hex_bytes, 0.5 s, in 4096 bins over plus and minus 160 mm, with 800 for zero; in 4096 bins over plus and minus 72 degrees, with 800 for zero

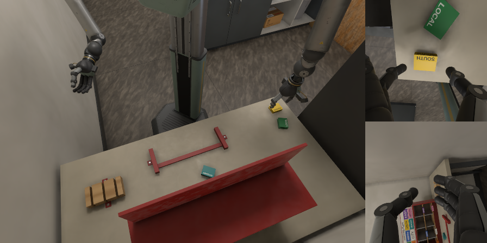R -522 683 630, -20 18 -96, 3 98 17, 30, tips 0 -24 144, 23 23 146, 0 23 147, -23 23 147. L 480 792 603, -1 100 0, -93 -1 -36, 74, tips 0 47 145, 23 -100 131, 0 -45 147, -23 -102 129. Base. Camera 858, -2 85 53, 100 2 0

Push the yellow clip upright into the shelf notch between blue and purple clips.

800800800800800800C2D80080080080080080080080080080080080082F7D79CE8007FF80E86A8007A5800800800800800873801800800800800800800
